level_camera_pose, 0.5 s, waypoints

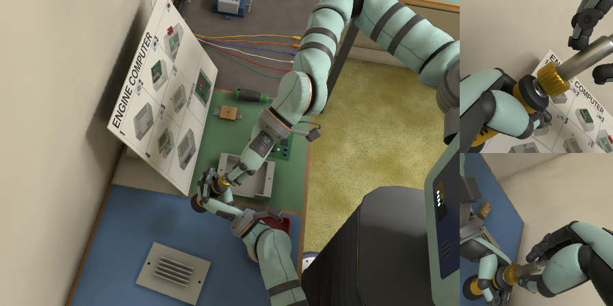R 55 710 369, -45 89 2, -43 -20 -88, 15, tips 12 26 104, 18 55 105, 4 53 105. L 9 780 409, -20 -13 97, 96 15 22, 0, tips 12 -40 100, 17 -35 102, 3 -37 102. Base. Camera 1736, 6 86 50, 100 -6 0
R514678342455589502457480412015t500500500i500500500m500500500 L502695352480487597596515522000t500500500i500500500m500500500 B500500500

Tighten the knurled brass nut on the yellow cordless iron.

R513678342461592499460482410029t501490500i500507500m500508501 Lt515471479i497525479m501509494
